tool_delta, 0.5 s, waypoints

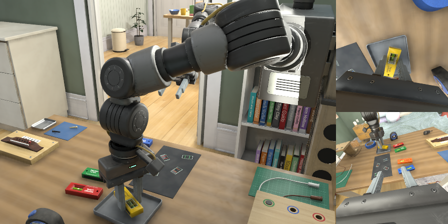R 6 354 891, -38 43 -82, -91 0 42, 50. L -86 466 520, 0 100 0, -82 0 -57, 29. Camera 1280, 0 43 90, 100 0 0

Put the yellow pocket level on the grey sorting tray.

L500500515500500500471
